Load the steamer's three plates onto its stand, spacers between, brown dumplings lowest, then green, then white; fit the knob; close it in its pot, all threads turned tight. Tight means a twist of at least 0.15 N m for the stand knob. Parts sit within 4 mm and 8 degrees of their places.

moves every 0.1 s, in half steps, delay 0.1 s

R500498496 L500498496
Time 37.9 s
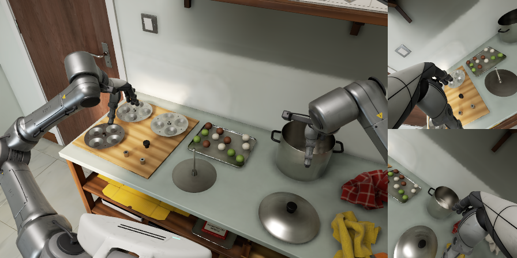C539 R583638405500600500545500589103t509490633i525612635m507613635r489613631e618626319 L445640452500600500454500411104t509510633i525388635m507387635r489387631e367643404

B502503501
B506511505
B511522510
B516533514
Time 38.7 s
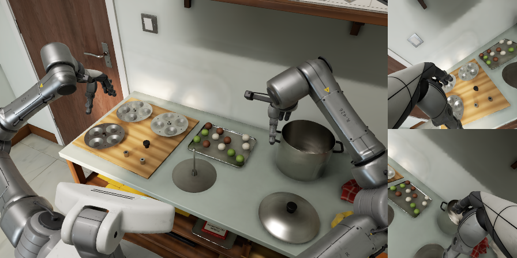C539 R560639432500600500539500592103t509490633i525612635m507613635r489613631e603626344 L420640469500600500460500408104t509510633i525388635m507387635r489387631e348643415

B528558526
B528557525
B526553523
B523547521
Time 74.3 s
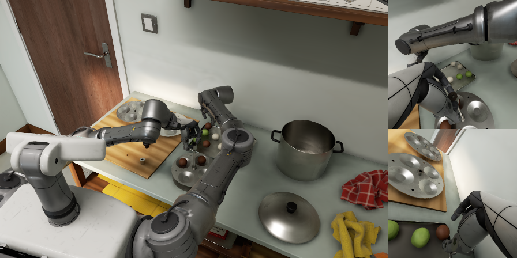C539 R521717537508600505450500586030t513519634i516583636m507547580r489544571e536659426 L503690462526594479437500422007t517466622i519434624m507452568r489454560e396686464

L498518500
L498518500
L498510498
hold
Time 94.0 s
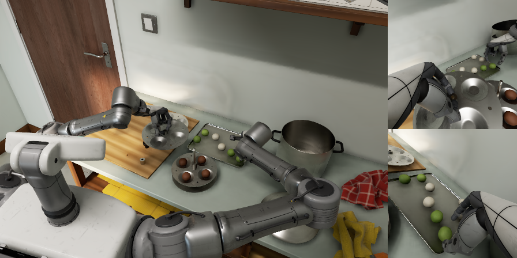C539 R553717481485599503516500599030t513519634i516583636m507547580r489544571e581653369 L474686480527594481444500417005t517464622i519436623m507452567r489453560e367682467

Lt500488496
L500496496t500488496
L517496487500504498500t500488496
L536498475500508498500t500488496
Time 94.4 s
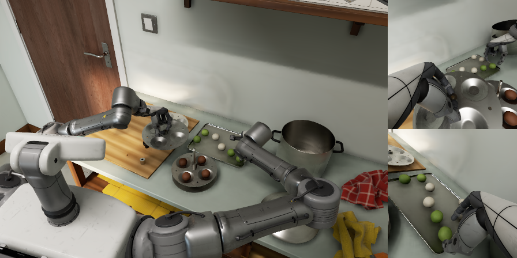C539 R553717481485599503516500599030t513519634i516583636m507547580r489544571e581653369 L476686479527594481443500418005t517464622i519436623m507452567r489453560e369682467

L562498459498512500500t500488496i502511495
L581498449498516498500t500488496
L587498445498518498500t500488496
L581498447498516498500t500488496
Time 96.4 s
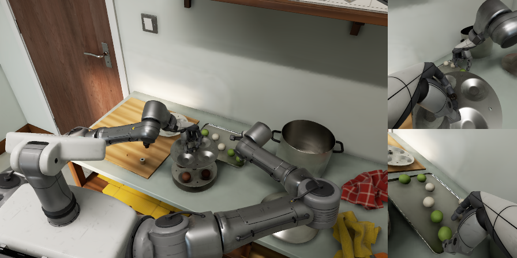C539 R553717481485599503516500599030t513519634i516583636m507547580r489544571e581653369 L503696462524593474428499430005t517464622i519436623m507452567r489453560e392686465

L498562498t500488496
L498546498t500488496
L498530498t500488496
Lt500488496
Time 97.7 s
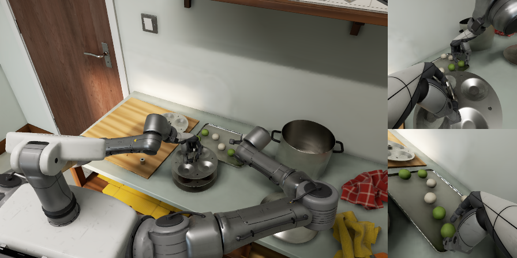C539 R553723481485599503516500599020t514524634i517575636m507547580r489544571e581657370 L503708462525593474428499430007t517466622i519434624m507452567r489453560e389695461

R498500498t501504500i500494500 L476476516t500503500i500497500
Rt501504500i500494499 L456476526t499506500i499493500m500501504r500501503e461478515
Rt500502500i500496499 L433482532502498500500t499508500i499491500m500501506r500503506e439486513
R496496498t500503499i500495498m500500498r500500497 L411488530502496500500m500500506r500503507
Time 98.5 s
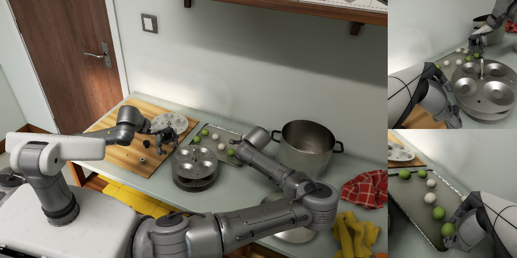C539 R553721481485599503516500599016t515527634i517571636m507547576r489544568e581656369 L475705472525594476431500427020t516474622i517424624m507453578r489457570e365693463

R454440494500496500500t500505499m500500498r500501498e497468510 L400542517500496502500
R435432488500494500500 L406546518500496502500
R421432485500492500500 L416546515500496502500
R411438484498492500500 L435536512
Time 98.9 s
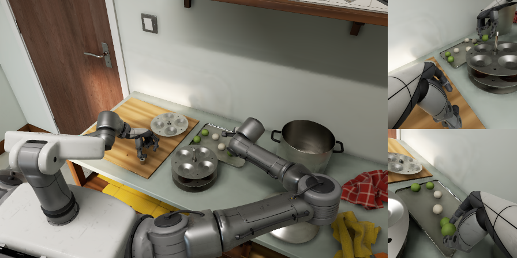C539 R542709479485599503513499599015t515527634i517570636m507547574r489545566e581650369 L455714476525594478433500425019t516474622i517424624m507453580r489457571e344697456

R405450484498492500500 L457524508502498500500
R401468483500490500500 L478512502
R399484483500490500500
R415504484500492502500e487510537
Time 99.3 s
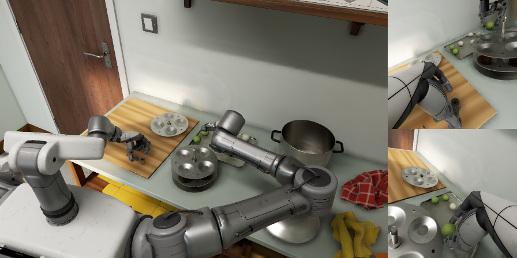C539 R519700475486599501506499600015t515527634i517570636m507547574r489545566e579648376 L447718478526594479434501425019t516474622i517424624m507453580r489457571e334699450

R437520488500494502500 L500498500
R466524493
R490522497
R500512498
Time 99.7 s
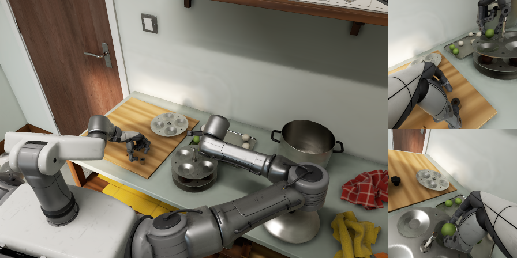C539 R511704474485599501503500600015t515527634i517570636m507547574r489545566e577651380 L447718478525594479434501424019t516474622i517424624m507453580r489457571e335699450

hold
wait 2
R498496500
R498498502
hold
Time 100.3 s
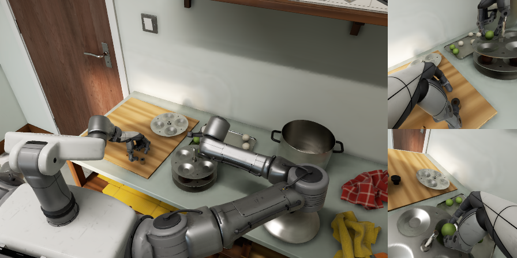C539 R511705474485599501503500600015t515527634i517570636m507547574r489545566e577652380 L447718478525594479434501424019t516474622i517424624m507453580r489457571e335699450

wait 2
Rt500502500i500498500
Rt500499500i500500501
Ri500501500
Rt500499500
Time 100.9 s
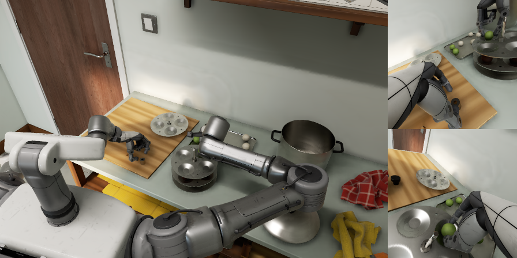C539 R511705474485599501503500600016t515527634i517571637m507547574r489545566e577652380 L447718478525594479434501424019t516474622i517424624m507453580r489457571e335699450

Rt500499500i500501499
Rt500499500i500502500
Rt499495500i500505500
Rt499492500i500510500m500500502r500499503
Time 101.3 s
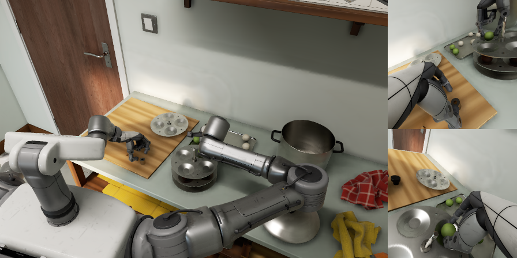C539 R511705474485599501503500600018t514525634i517572636m507547574r489545566e577652380 L447718478525594479434501424019t516474622i517424624m507453580r489457571e335699450

Rt499492500i500510500r500499504
Rt499496500m500500505r500499504
Rt500499500i499502500r500500503
Rt500501500m500500504
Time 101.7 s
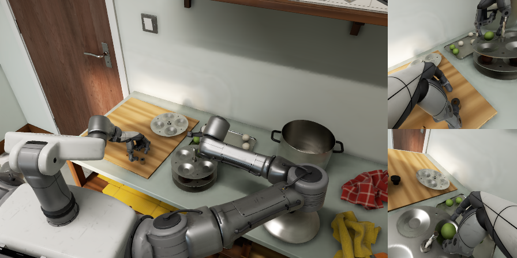C539 R511705474485599501503500600030t513518634i517582636m507547576r489544569e577652380 L447718478525594479434501424019t516474622i517424624m507453580r489457571e335699450

hold
hold
R500490498
R498478498
R512470505500500498500
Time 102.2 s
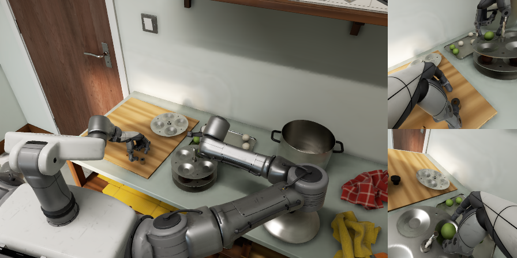C539 R511704474485599501503500600030t513519634i516583636m507547580r489544571e577651380 L447718478525594479434501424019t516474622i517424624m507453580r489457571e335699450

R535472517499502494500
R558484527499504492500
R577502535499506490500
R583522537501506488500
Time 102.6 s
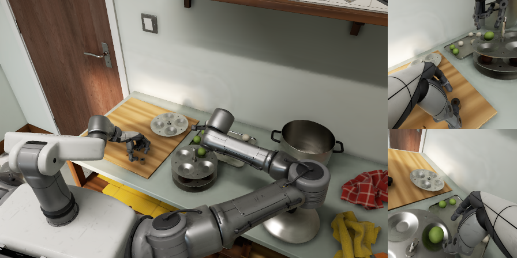C539 R518700478488599500504500600030t513519634i516583636m507547580r489544571e577648380 L447718478525594479434501424019t516474622i517424624m507453580r489457571e335699450

R581540537501506488500
R571554534501506490500
R564560530499506492500e497524516
R550554523501504492500
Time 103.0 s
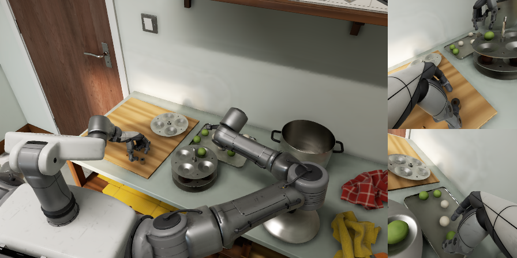C539 R535707486496600500509500600030t513519634i516583636m507547580r489544571e577651381 L447718478525594479434501424019t516474622i517424624m507453580r489457571e335699450

R535538515501502494500
R519522508500502496500
hold
R498500500
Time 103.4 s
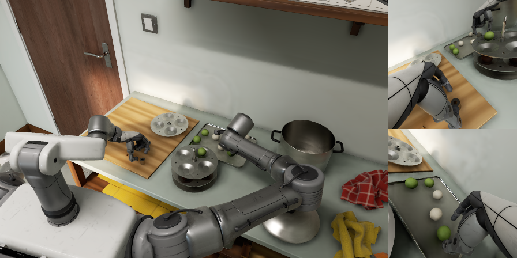C539 R544717490500600499511501599030t513519634i516583636m507547580r489544571e576655383 L447718478525594479434501424019t516474622i517424624m507453580r489457571e335699450

hold
hold
R496516498t500503500i500495500 L500518498
R496530498t501505500i500493500 L502534498498500500500
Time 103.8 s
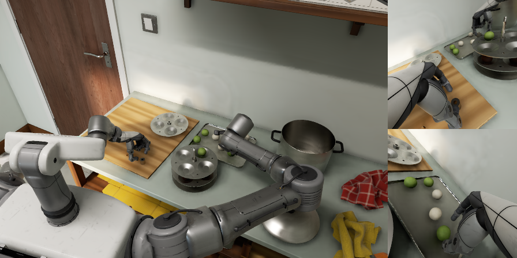C539 R544717490500600500511500599030t513519634i516583636m507547580r489544571e576655383 L447718478525594479434501424019t516474622i517424624m507453580r489457571e335699450

R498530500i500493500 L500534498
R498520500t501504500i500493500 L500522498500500500500
R498508498t500504500i500493500 L498512498
Rt500504500i500493499
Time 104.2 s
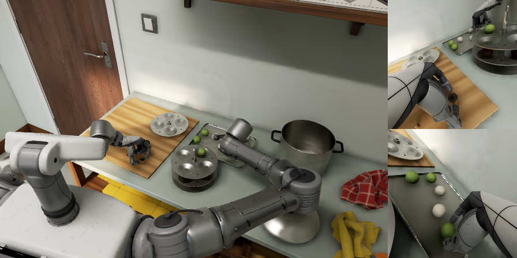C539 R544723490500600500511500599020t514524634i516574636m507547580r489544571e576659383 L448725478525594478434500425019t516474622i517424624m507453580r489457571e335703448

Rt501504500i501492499
Rt500503499i501495499m500500499
R498496498t500505499i501495499m500500497r500500497
R498492498t500505499
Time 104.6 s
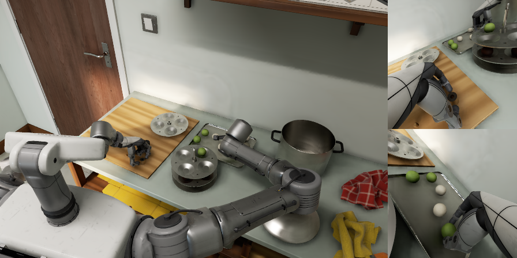C539 R544723490500600500511500599017t514525634i517570636m507547580r489544571e576659383 L448726478525594478434500425019t516474622i517424624m507453580r489457571e335703448

R498482498t500506499i500495499m500500496r500500497
R496472498r500501497
R481454492500496500500
R461438485500494500500m500500498
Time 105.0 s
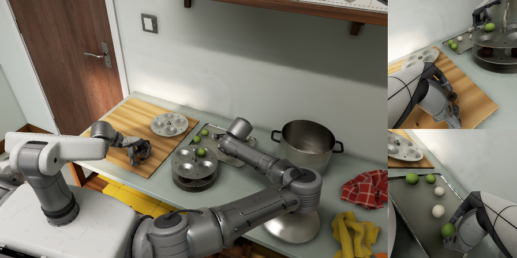C539 R543719490500600500511500599016t514526634i516569636m507547576r489544567e576656383 L448726478525594478434500425019t516474622i517424624m507453580r489457571e335703448

R444428477500492500500
R430422474500490500500
R426422473500488500500e493458511
R424424471500488500500e491454513
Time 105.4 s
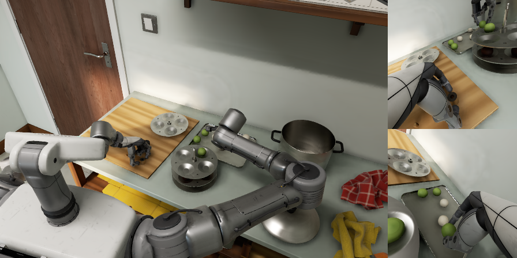C539 R531704486500600501504499600016t515526634i516569636m507547574r489545566e576648383 L448725478525594478434500425019t516474622i517424624m507453580r489457571e335703448

R418432469498488500500e488464519
R411444466498486500500e486478525
R405464465498484500500e485488529
R401486463500484502500e483498533
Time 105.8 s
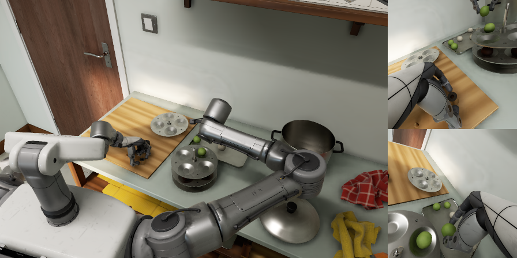C539 R516692480501600500496500600015t515526634i516569636m507547574r489545566e574643385 L448725478525594478434500425019t516474622i517424624m507453580r489457571e335703448

R405518465500486502500e483516537
R416542469500488500500e481528538
R438556476500490500500
R461558485498494502500
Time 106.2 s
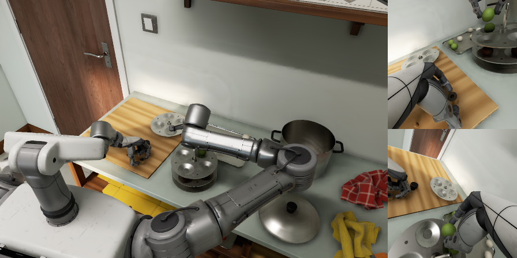C539 R494696472501600501485500599015t515526634i516569636m507547574r489545566e570647393 L447726478525594478434500425019t516474622i517424624m507453580r489457571e335703448

R483544490
R495528493
R498514496
hold
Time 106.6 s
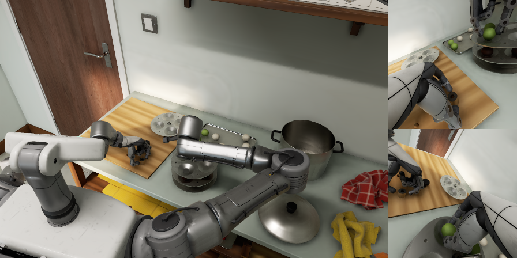C539 R491704471500600500483500599015t515526634i516569636m507547574r489545566e570652395 L448726478525594478434500425019t516474622i517424624m507453580r489457571e335703448

hold
hold
Rt500502500i500498500 L500498498t500497500i500504500
Rt500499500i500500501 Lt501495500i501505500
Ri500501500 Li501505500
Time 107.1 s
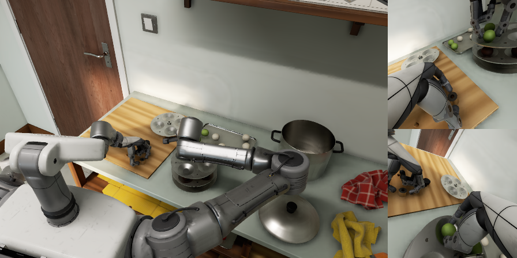C539 R491705471500600500483500599016t515526634i516569636m507547574r489545566e570652395 L448725478525594478434500425017t516473622i517426624m507453580r489457571e335703448

Rt500499500 Lt501495500i501505500
R500498500t500499500i500501499 Lt501495500i500505500
Rt500499500i500502500 Lt501495500i500505500
Rt500496500i500505500 Lt501495500i501505500
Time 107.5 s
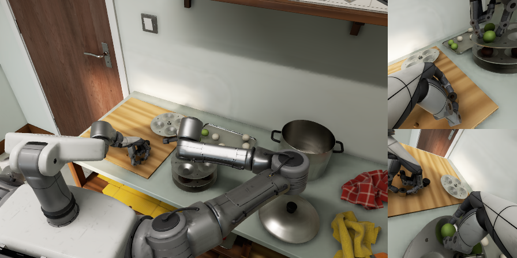C539 R491705471500600500483500599018t514524634i516570636m507547574r489545566e570652395 L448725478525594478434500425008t517467622i518432624m507453580r489457571e335703448

Rt499493500i500511500m500500502r500499503 Lt500498499i500503498
Rt499492500i500511500r500499504 Lt500495498i501506497m500500498r500499498
Rt499495500m500500502r500499504 Lt501491497i502509495m500500496r500500497
Rt500499500m499500504 Lt501490497i502509496r500500497
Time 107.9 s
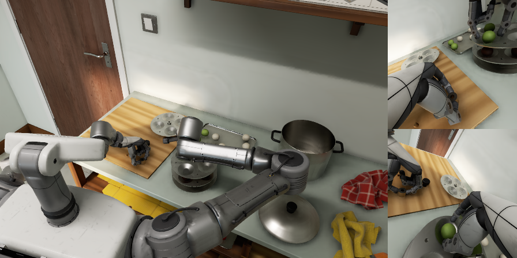C539 R491705471500600500483500599030t513517634i516581636m507547576r489544569e570652395 L448726478525594478434500425007t517466622i518434623m507453578r489456570e335703448

Rt500502500m499500504 Lt501490497m500500497r500500497
Rr500500501 Lt501491497i501509496m500500497r500500497
Lt501491497m500500497r500500497
R498490498 Lt501491497m500500497r500499497
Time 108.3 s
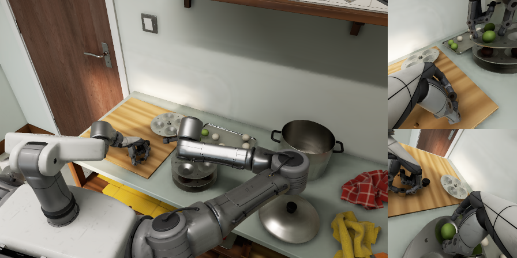C539 R491705471500600500483500599030t513518634i517583636m506547579r489543571e570652395 L448726478525594478434500425006t517465622i519434623m507453574r489456566e335703448

R498476498 Lt500491497m500500497r500499497
R503468506500494500500
R510470525500484502500 Lt500491498m500500497r500499497
R518476544500474504500 Lt500491498m500499498
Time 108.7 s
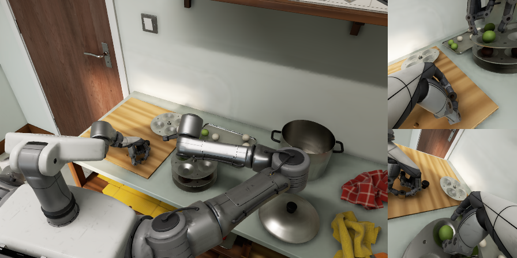C539 R491701472500600500480500598030t513519634i517583636m506547580r489544571e570649394 L448725478525594478434500425006t517465622i519434623m507453571r489455563e335703448

R523482558497468506500 Lt500491498m500499498r500499498
R524488564497466508500 Lt501491497m500499499r500499499
R524496564499466508500
R524508564499466506500 L498494498
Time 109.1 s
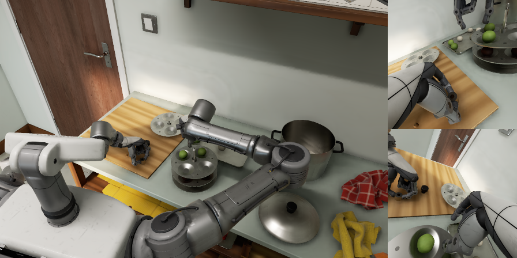C539 R496698485495600497458501591030t513519634i517583636m506547580r489544571e568646397 L448726478525594478434500424006t517465622i519434623m507452568r489454560e335703448

R526522565498464504500 L498484498
R526536565498464504500 L504472498
R526548567498464504500 L512462495
R524554564498466504500 L533452491
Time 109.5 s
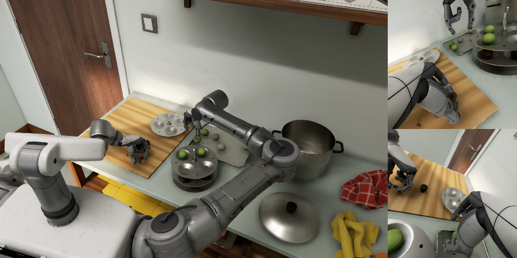C539 R501704499493599492435501576030t513519634i517583636m506547580r489544571e560652408 L448722478525594478435500424006t517465622i519434623m507452568r489454560e336701450

R523554560498468504500 L556448485500498500500
R520548550498472504500 L574444480t500491497i501509497m500499499
R513536533500480502500 L582442479500498500500t500491497
R508520519500488500500 L584440479t501491497
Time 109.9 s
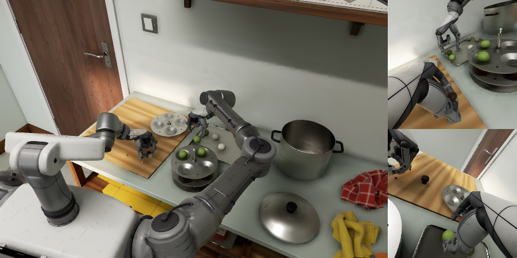C539 R505714511491599488421500561030t513519634i517583636m506547580r489544571e549660417 L458712476525594478435500424007t517465622i518434623m507452568r489454560e346698456

L584440479500498500500t501491497
L582442479t501491497
L582442479502498498500t501491497
L580444481502498498500t501491498
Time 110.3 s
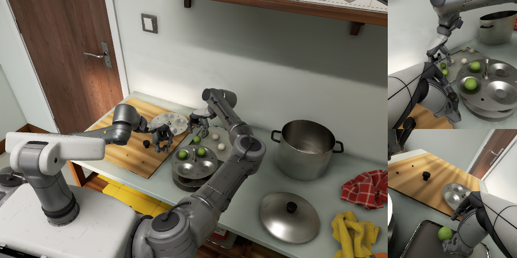C539 R506717513491599487418500557030t513519634i517583636m506547580r489544571e545661421 L479699471525594478436499423007t517465622i518434624m507451567r489454560e372690465

L574446482500498500500t500491498
L562454483500498500500t500491498e568462508
L543466488t500491497e546470504
L525480492t500491497
